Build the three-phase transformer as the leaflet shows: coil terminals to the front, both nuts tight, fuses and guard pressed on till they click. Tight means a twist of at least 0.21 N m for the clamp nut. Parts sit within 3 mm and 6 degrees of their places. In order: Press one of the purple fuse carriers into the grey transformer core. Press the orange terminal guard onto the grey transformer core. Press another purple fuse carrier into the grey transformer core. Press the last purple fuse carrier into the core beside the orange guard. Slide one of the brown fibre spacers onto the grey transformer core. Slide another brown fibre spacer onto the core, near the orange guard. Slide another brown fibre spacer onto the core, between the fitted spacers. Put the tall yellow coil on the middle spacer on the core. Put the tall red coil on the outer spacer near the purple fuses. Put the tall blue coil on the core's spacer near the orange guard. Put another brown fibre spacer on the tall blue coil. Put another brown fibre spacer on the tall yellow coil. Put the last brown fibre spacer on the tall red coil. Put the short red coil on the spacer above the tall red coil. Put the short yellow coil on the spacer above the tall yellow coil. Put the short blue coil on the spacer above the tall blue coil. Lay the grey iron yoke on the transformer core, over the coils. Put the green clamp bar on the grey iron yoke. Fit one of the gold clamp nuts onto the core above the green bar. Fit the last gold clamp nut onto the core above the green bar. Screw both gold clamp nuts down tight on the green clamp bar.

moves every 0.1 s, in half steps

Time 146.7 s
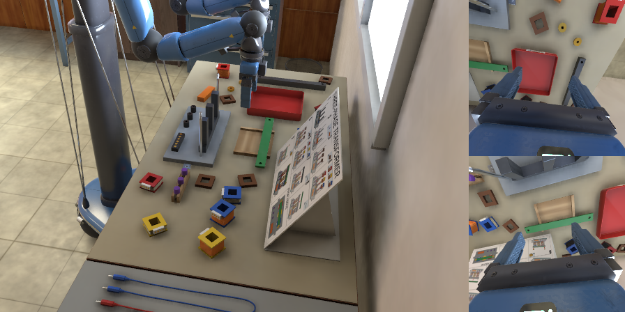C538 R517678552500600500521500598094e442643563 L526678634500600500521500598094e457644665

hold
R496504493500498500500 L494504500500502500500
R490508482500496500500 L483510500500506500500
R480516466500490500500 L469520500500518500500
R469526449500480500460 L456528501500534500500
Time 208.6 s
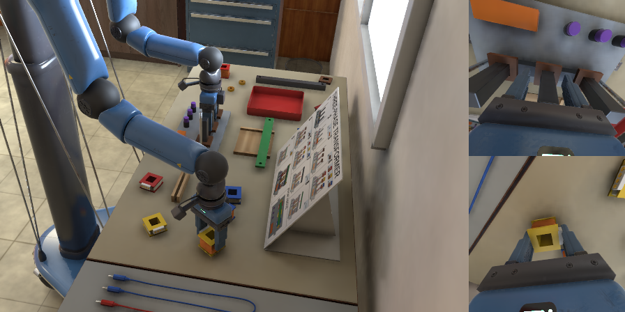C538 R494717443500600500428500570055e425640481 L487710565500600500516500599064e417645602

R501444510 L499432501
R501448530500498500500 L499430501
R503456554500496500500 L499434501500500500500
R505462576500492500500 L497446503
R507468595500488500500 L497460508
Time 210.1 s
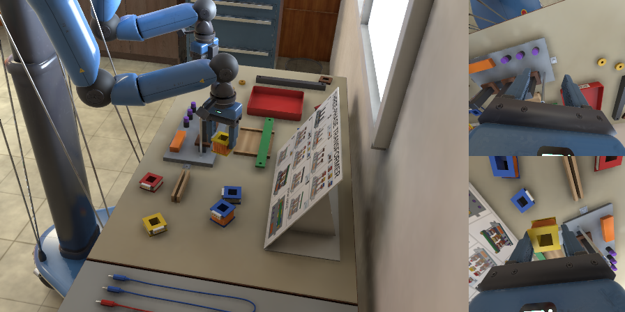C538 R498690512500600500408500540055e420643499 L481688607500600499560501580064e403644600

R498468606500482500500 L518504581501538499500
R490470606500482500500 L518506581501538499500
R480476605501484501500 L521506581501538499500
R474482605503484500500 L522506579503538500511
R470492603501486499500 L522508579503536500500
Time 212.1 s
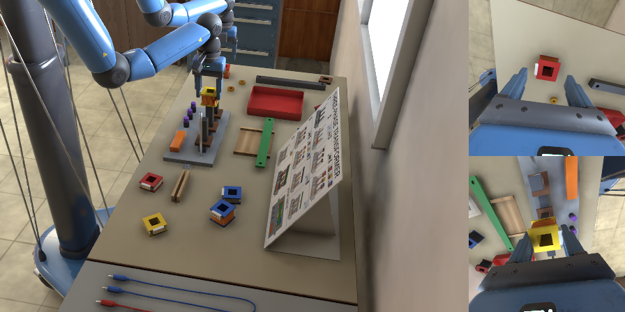C538 R486685565500600500401500517055e425639516 L495706680500600500599500489075e440640623

hold
hold
R500502500
R499508499
R499516499
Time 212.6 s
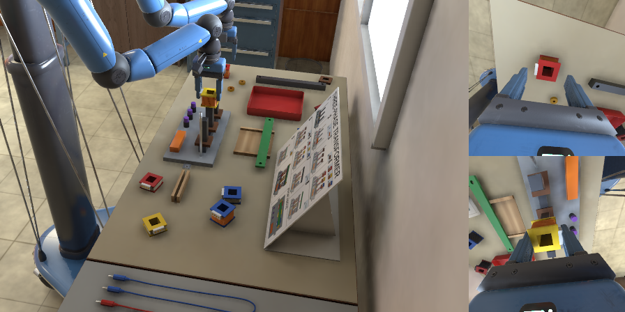C538 R486687566500600500401500517055e425639516 L495706680500600500599500489075e440640624

R499520499
R499514499
hold
hold
hold
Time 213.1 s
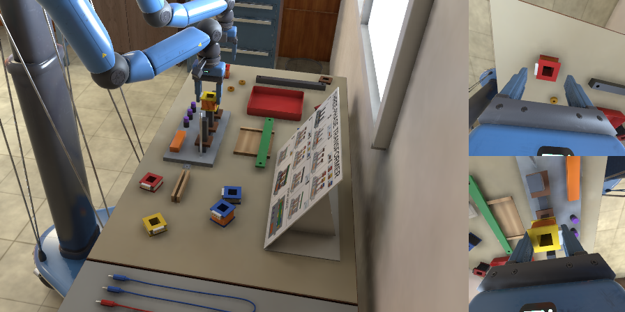C538 R486690565500600500401500517055e424639515 L495706680500600500599500489075e440640623

R500508500
R500520500 L500500500
R500536500 L499512499
R500548500 L499528499
R500554500 L500544497
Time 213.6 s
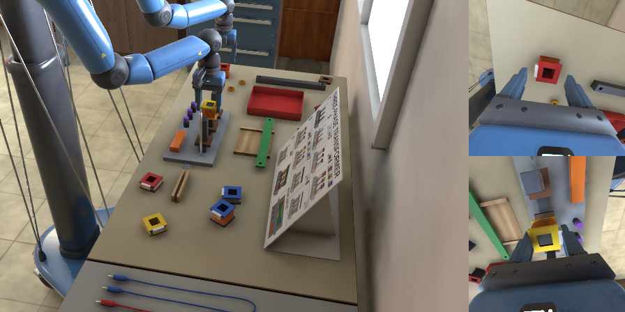C538 R486699565500600500401500517055e424639515 L495710680500600500599500489075e440640624

R499552501 L500552497501502499500
R500540500 L499546499
R500528500500498500516 L499532499500500500460
R500514500 L500516500500500500460
L500506500500500500460
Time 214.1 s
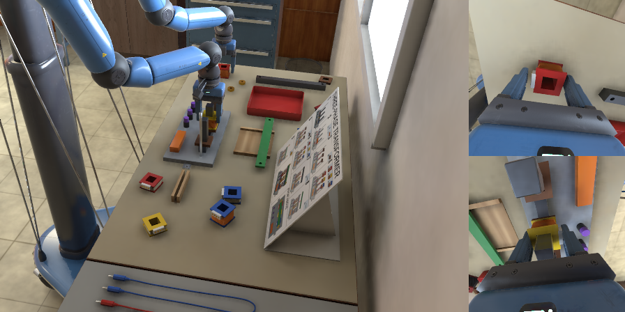C538 R486707565500600500401500516063e425639515 L495720679500600500599500489065e441639625

L500502500500500500460
L500500500500500500460
L500500500500500500490
L500500500500500500490
L500500500500500500490
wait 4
R499486501500502500500 L500486500
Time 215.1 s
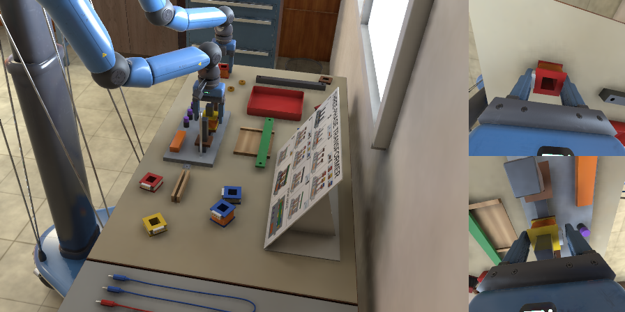C538 R486707565500600500401500516071e425639515 L495720679500600500599500489055e441639625

R499470501 L500472500501500499500
R499452499 L503454500
R499440499 L504442493
R499440499 L513444476
R500450497 L523452455
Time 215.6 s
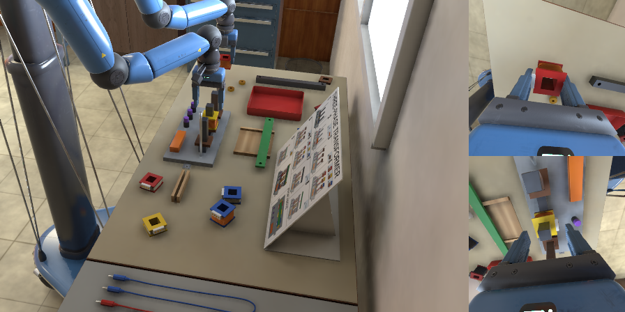C538 R486693565500600500401500517071e424640515 L497707676501600501599499489055e439640622

R507466484 L533460434
R519478468500496500500 L539466417500502500500
R529484446501490501500 L540468407500502497500
R537486427500482500500 L536468403
R542490411500474500500 L530466400499502499500
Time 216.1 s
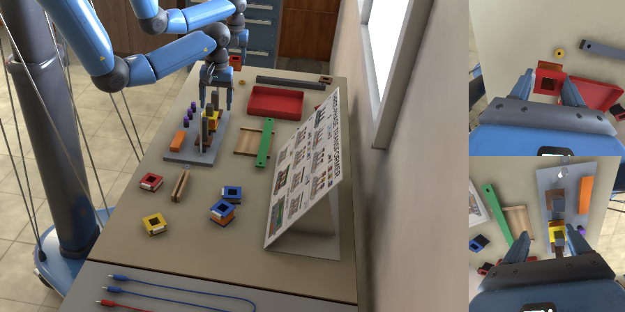C538 R494688552500600500400500506071e425640511 L508698652502600501599499488055e437642613

R542492405500470500500 L525464400
R537498404500466500500 L520462401499502499500
R532504404499464499500 L518462401
R523510407499464499500 L515462401
R516516408499464499504 L510460400499502499500
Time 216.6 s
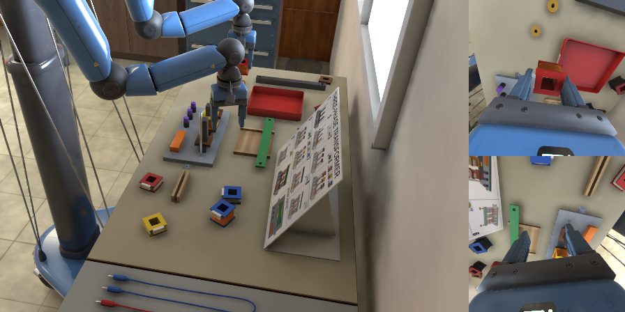C538 R502689526500600501403500474071e427641504 L513688625502600501599498486055e435643606

R509522410497464500500 L505460400
R502524411497464500500 L502462400499502501500
R498524412500464500500 L496464400
R495526409500462500500 L489468398499502501500
R492526407499462499500 L476482408
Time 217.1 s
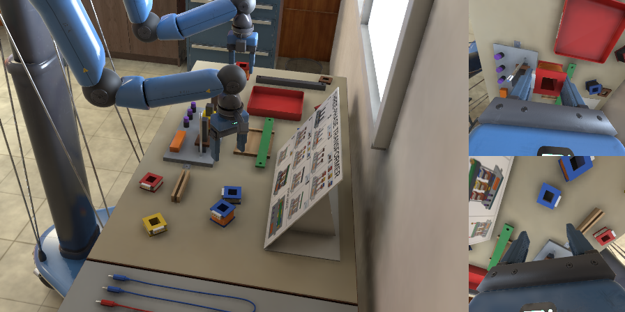C538 R503696501499600500419500442075e424642497 L512678597502600501599498484055e435644601

R491528402499464499500 L465494422499502501500
R489530401500466500500 L449508440
R491530402499470499500 L437520461
R493528414499476499500 L432526483499500501500
R495524426497482500500 L434526498
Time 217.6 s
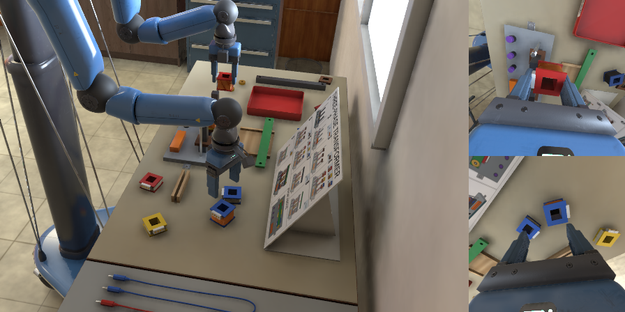C538 R501704475500600501438500422075e422642491 L496683585501600500599499484055e422645600

R497516446497490500500 L448520504
R499510465500496500500 L465512504
R500506483 L483506503
hold
R500500500
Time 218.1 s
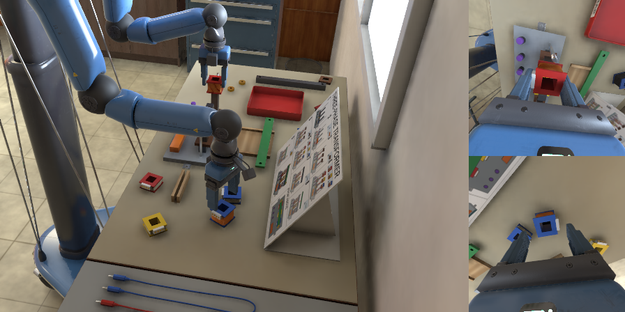C538 R501706469500600500440500420075e424642489 L490686586501600500599499484055e413645602

hold
hold
L499500501500500503500
L499506501
L500514500
L500518500
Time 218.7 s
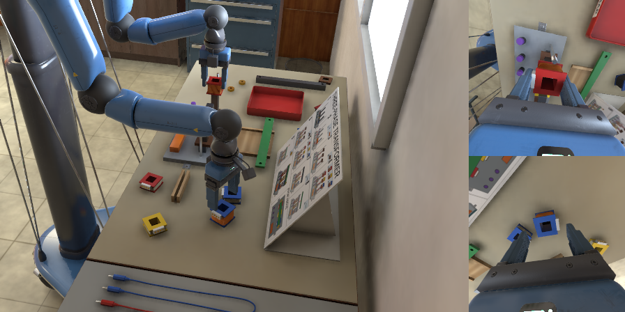C538 R501706469500600500440500420075e424642489 L490688586499600500599501484055e414645602

L499512499
hold
hold
hold
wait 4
L500508500
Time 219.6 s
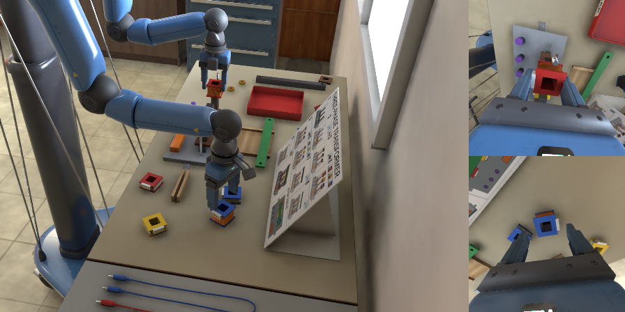C538 R501706469500600500440500420075e424642489 L490689586500600500599500484055e413645602

R500500500 L500522500
R500512500 L500538500
R499526499499498499500 L500548500
R497542500 L500554500
R497550500 L499552499
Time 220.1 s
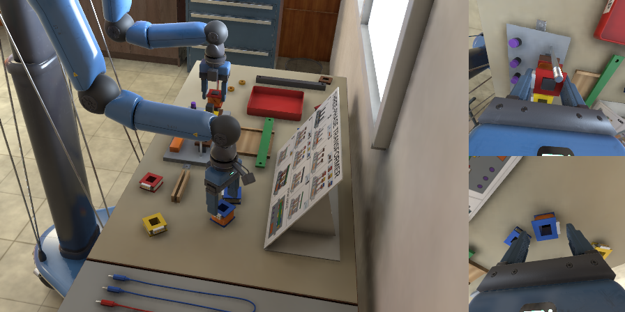C538 R500712469500600500441500419075e424642489 L490701586499600500599501484055e412645602

R500544500 L499540499
R500532500500500500460 L500528500500500500516
R500518500500500500460 L500514500
R500506500499500499460
L499500501
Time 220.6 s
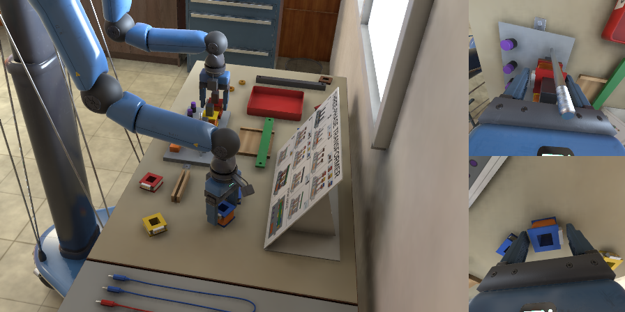C538 R500720468500600499441500419072e425641488 L490707586499600500599501484071e412645602

R497500500500500500460
R499500499500500500460
R500500500500500500490
R500500500501500501490
R500500500501500501490
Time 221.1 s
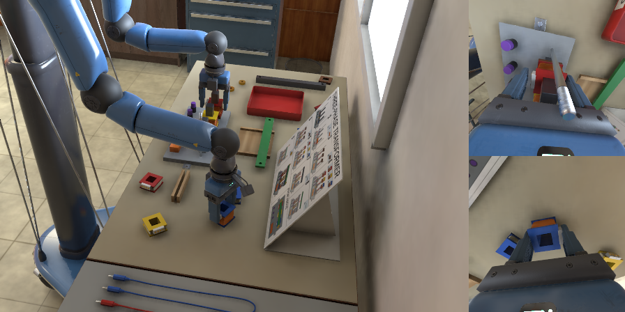C538 R500720468500600500441500419055e425641488 L490707586499600500599501484071e412645602

R500500500500500500500
hold
hold
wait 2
R499488501 L500488500
R499474501 L500472500
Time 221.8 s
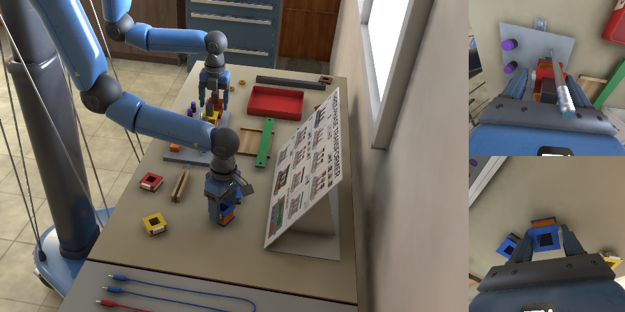C538 R500719469500600500441500419055e425641488 L490706586499600500599501484071e412645602

R499460501 L500454500
R497454506501502501500 L500438500
R496454521501506501500 L500424500500500497500
R494458540500510500500 L504414501499498496500
R491456559500518500500 L517416511499494490500
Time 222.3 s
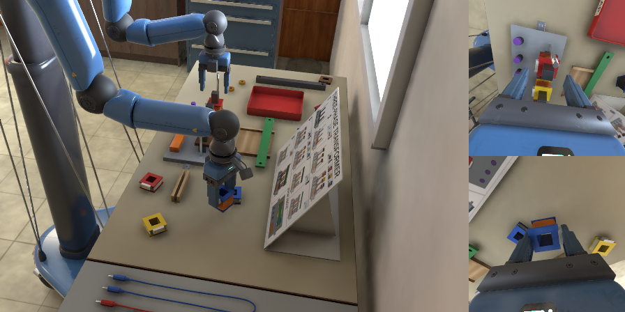C538 R499708473500600500437500422055e421642490 L490688586501600500599499484071e413645602

R490452575500526500500 L535424521500492483500
R491452579500530500500 L552432530499488479500
R491454579501534501500 L563438536497486475500
R497458576503536500500 L562450534497488477500
R500462574501536499500 L555460530497490483500
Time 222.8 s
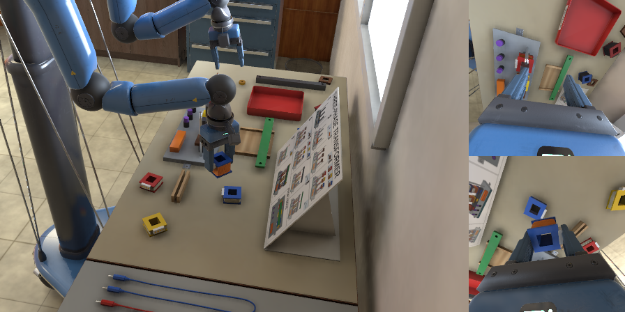C538 R497695494500600500418500443055e417643495 L504670594521598499598479495071e419645601

R502466571500534500500 L541472521499494490500
R507470572501534501500 L525480514500498494500
R508474574501536501500 L511490506
R508476574500536500500
R504478575500534500500 L500500500
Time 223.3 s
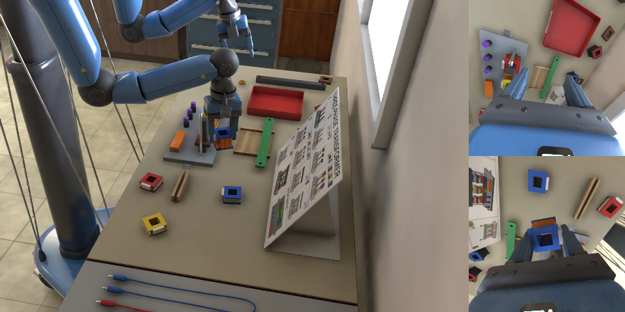C538 R498688514500600500403500474055e421643499 L511666597526597499597474498071e424645601

R501478578501534499500 L499500501
R495480583501536499500
R487482586501534501500
R475486583501530501500
R463492573500526500500
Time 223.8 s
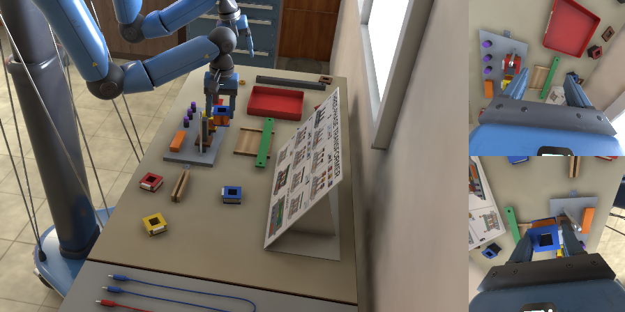C538 R496683537500600500400500506055e424641506 L511666598526597499597474498071e424645601

R452500551501520499500
R446508528503512500500
R453510512501506501500
R466508503
R483504500
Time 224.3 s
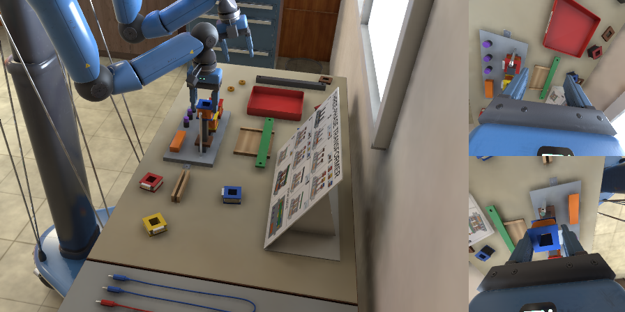C538 R483685544500600500401500516055e416643505 L510666598526597499597474498071e424645601

hold
hold
hold
R499502499
R499506499
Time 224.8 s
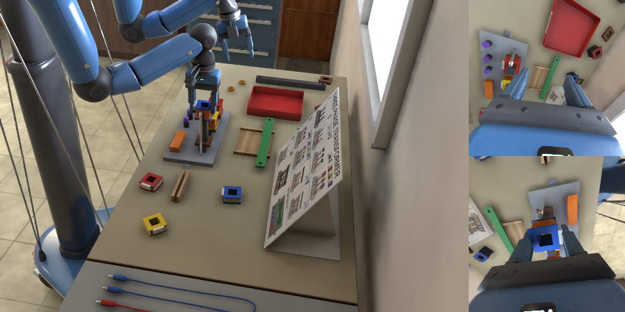C538 R483686544500600500401500516055e416643504 L511666598526597499597474498071e424645601

R499514499499502499500
R499520499
R499514499500500500500
hold
R500498500
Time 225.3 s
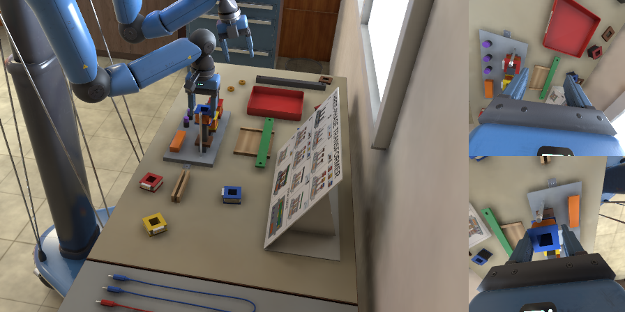C538 R483689544500600500401500517055e415643504 L510666598526597499597474498071e424645601

hold
R500500500
R500508500
R500520500
R500536500
R500550500
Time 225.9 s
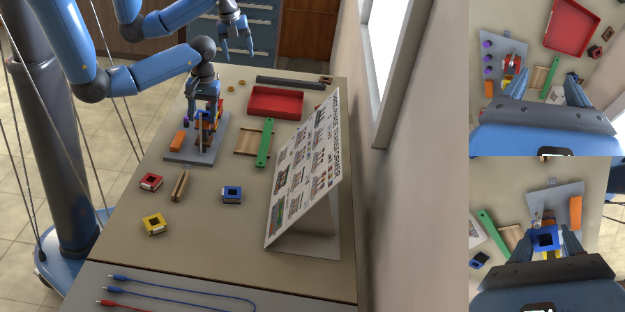C538 R483696544500600500401500517055e414644504 L510666598526597499597474498071e424645601

R500554500
R500552500
R500540500
R500528500500500500516
R500514500
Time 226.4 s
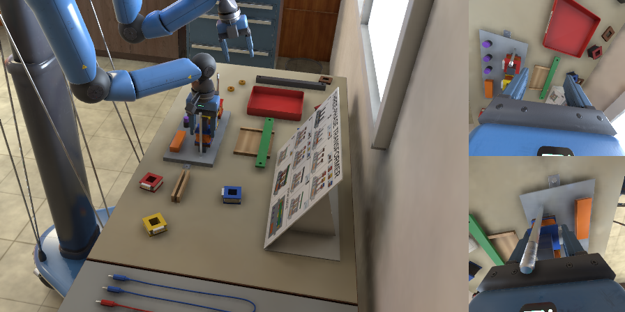C538 R483707544500600500401500517055e414644504 L510666598526597499597474498071e424645601

hold
hold
hold
hold
R497496500
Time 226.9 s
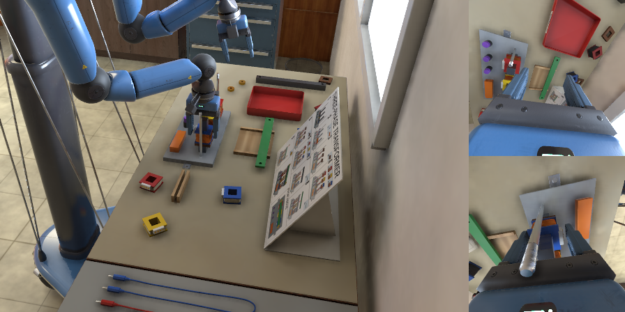C538 R483707544500600500401500517071e414644504 L510666598526597499597474498071e424645601

R497486500
R500472500
R501452501
R500436500
R500420500501502499500
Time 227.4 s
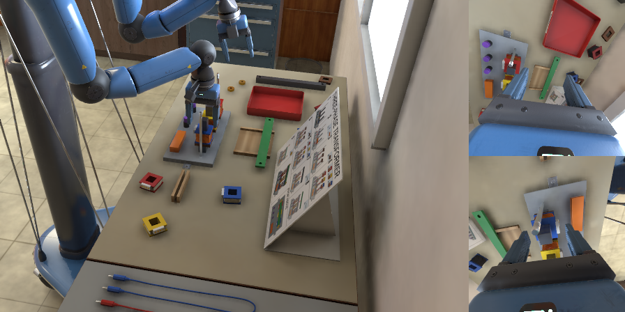C538 R483695544500600500401500517071e414644504 L510666598526597499597474498071e424645601

R500410497501504499500
R499416493500508497500
R494430486500510497500
R492452474501512499500
R489474460503512497500
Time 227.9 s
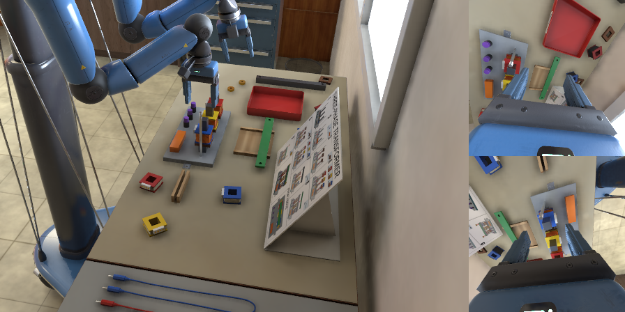C538 R482677540503600502403503526071e414644503 L510666598526597499597474498071e424645601

R483490443501516496500
R478500426501520496500
R474504414501526496500
R471506405501530496500
R471510402501532496500
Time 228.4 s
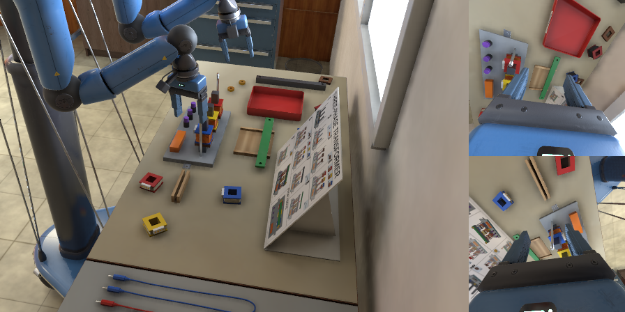C538 R475677517508600503412506547071e400645495 L510666598526597499597474498071e424645601

R472516404500534497504
R472524404499534499500
R471530405497534500500
R469538406497532503500
R469542409499532504500
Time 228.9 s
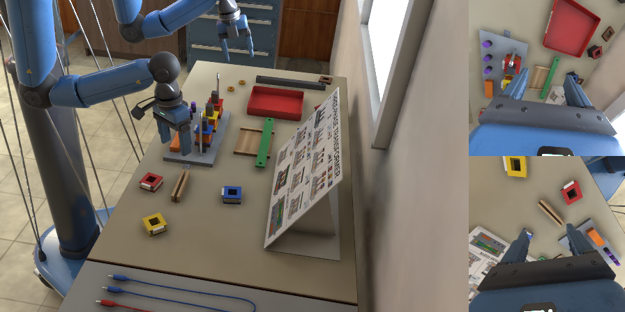C538 R467685491508600500431505572075e386644495 L510666598526597499597474498071e424645601

R468548414499530504500
R467552418499528507500
R464558423499524507500
R464562429500522506500
R466558440500514506500
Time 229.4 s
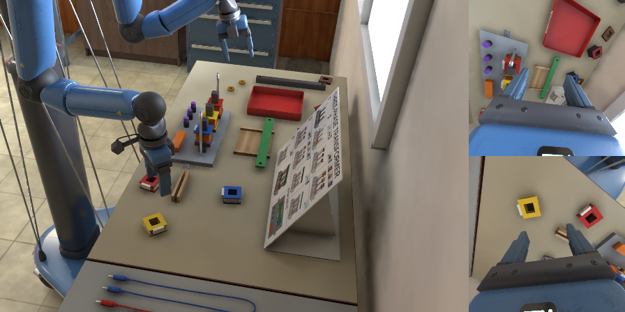C538 R458700470502600500450501586075e383643502 L510666598526597499597474498071e424645601

R473550453500508506500
R480538469
R486526480
R493514490
hold
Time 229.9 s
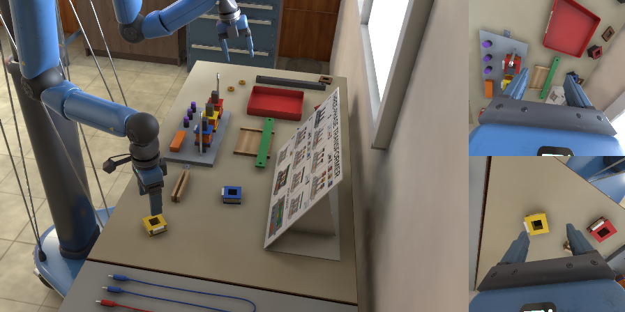C538 R454708464500600500452500587075e384643504 L510666598526597499597474498071e424645601

hold
B500500499
B500501492
B499504479
B498507465
B498510453
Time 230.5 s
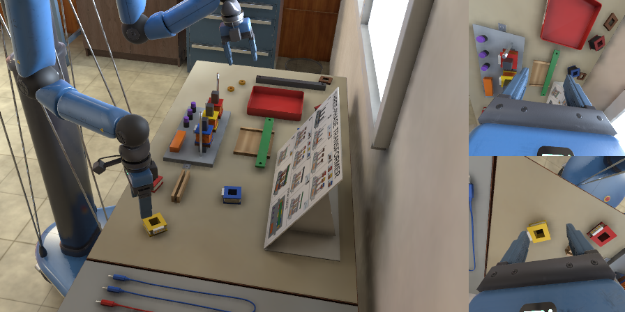C538 R447708461500600500459500591075e381643506 L514666590526597497596474490071e427645600

B498512442
B498513434
B497514429
B497514428
B497514430
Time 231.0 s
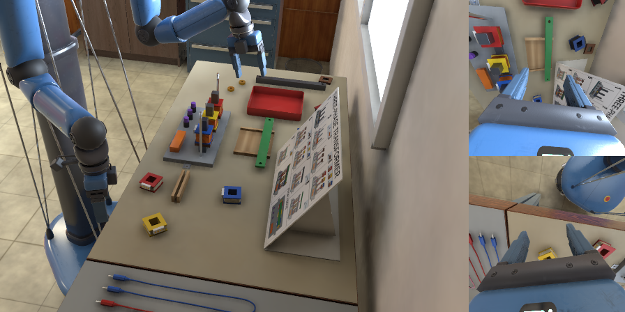C538 R422708457500600500483500599075e370643516 L520666564524597490590474466071e438645597

B498513436
B498511443
B498509454
B499506467
B499503481
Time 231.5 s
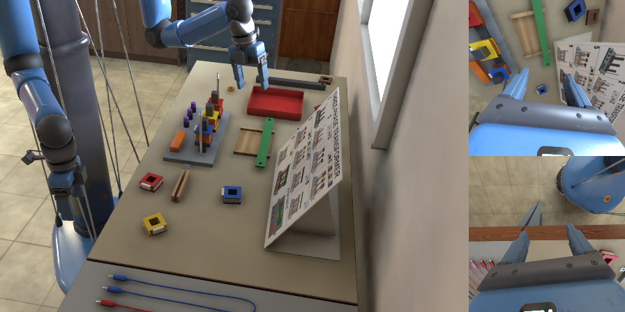C538 R405708458501600500501500600075e364643526 L520666546522597486583474450071e446645592

hold
hold
hold
hold
hold
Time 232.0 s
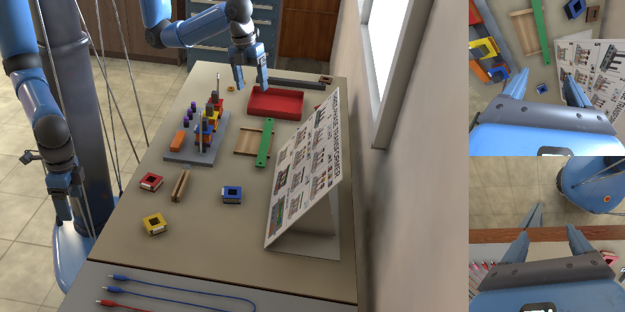C538 R404708458500600500501500600075e364643527 L520666546522597486583474450071e446645592

R500502500 L500502500
R500510500e500510500 L500510500e500510500
R500520500e500522500 L500520500e500522500
R500530500e500534500 L500530500e501534499
R500540500e500540500 L500540500e500540500
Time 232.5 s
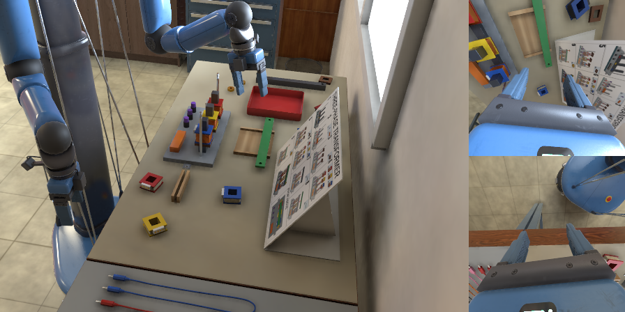C538 R404713458500600500501500600075e364648527 L520672546522597486583474450071e446649592

R500550500e500542500 L500550500e497542503
R500552500e500542500 L500552500e494542503
R500546500e500542500 L500544500e499542501
R500540500e500542500 L500540500e500542500
R500538500e500542500 L500540500e500542500
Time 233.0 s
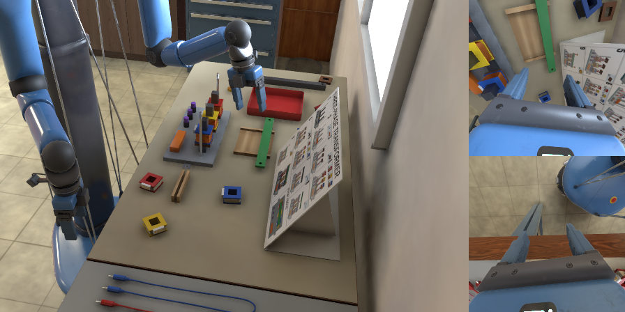C538 R405727458500600500501500600075e364659527 L520685546522597486583474450071e446661592

R500540500e500542500 L500540500e500542500
R500542500e500542500 L500540500e500542500
R500542500e500542500 L500540500e500542500
R499540501e500542500 L500542500e500542500
R499540501e499542501 L500540500e500542500
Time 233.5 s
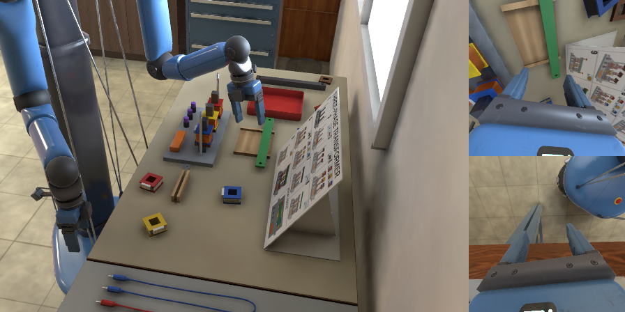C538 R404738458500600500501500600075e364671527 L520696546522597486583474450071e446673592

R500540500e500542500 L500540500e500542500
R500542500e500542500 L500542500e500542500
R500540500e500542500 L500540500e500542500
R500540500e500542500 L499540501e500542500
R500538500e500542500 L500538500e500542500
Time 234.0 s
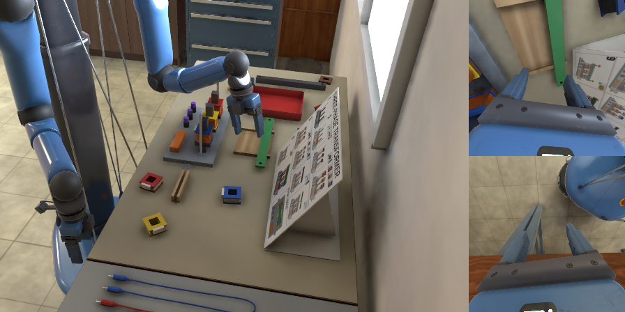C538 R404750458500600500501500600075e364683527 L520708546522597486583474450071e446684592

R500532500e500540500 L500532500e503540497
R500522500e500534500 L500522500e506534497
R500512500 Le503518497
L500502500
hold
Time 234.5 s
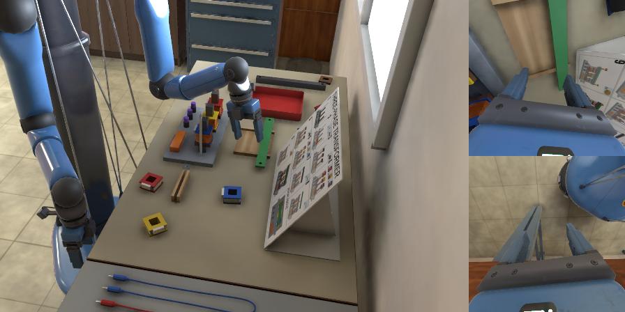C538 R404754458500600500501500600075e364689527 L520711546522597486583474450071e446691592

hold
hold
R500500500 L508498506
L520492514499498496500
L532488521497496489500
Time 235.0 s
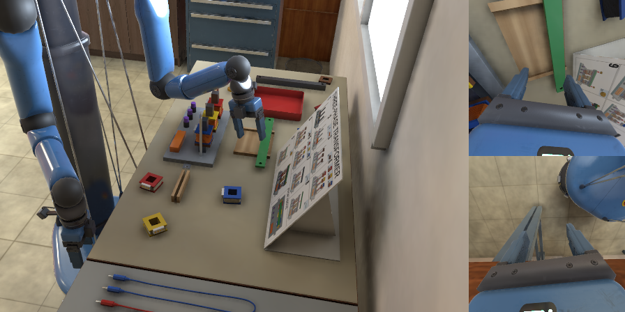C538 R404754458500600500501500600075e364689527 L523710548525596486582472451071e447691591

L544486527496492484500
L551486531494490480500
L556486534494490477500
L554488534494492477500
L549490530494492480500
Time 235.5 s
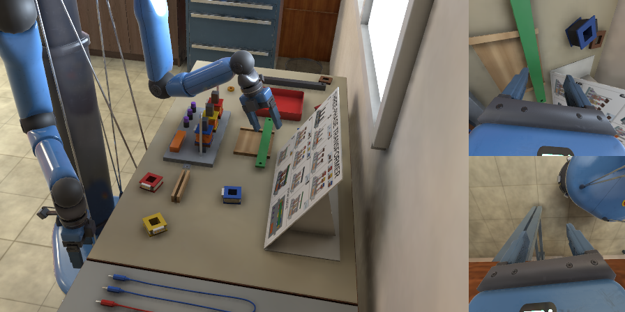C538 R404754458500600500501500600075e364689527 L537707557543589484579454459071e446691593

L538492521496494487500
L527494516
L514498509
hold
hold
hold
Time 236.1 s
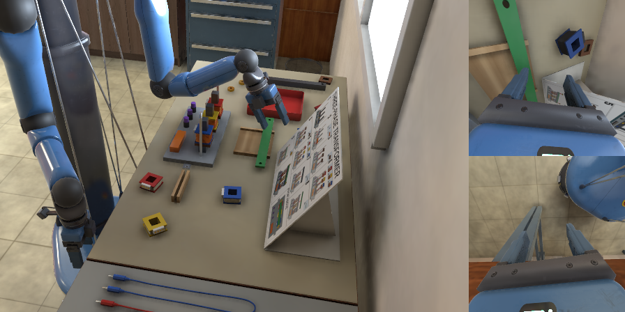C538 R404754458500600500501500600075e364689527 L542706559547587483578451461071e447691593

hold
R500498500 L500498500
R500490500e500490500 L500488500e497490500
R500474500e500474500 L500474500e497474500
R500464500e500462500 L500464500e497462500
R500466500e500464500 L500466500e497464500
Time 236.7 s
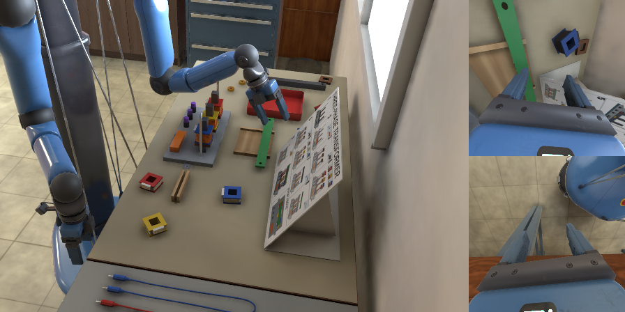C538 R405749458500600500501500600075e364684527 L542701559547587483578451461071e447686593

R500478500e500476500 L500478500e497476500
hold
hold
hold
hold
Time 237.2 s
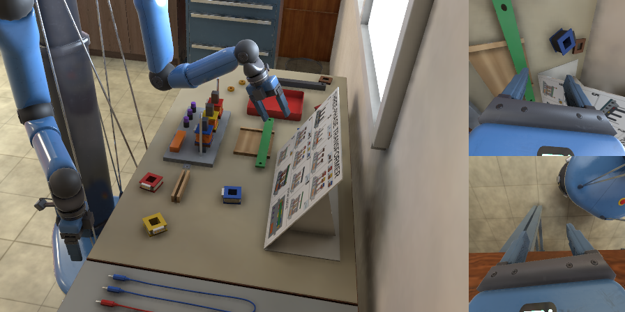C538 R405746458500600500501500600075e364681527 L542698559547587483578451461071e447683593

hold
L504488499
L513476496
L523462492500498503500
L528450489501496507500
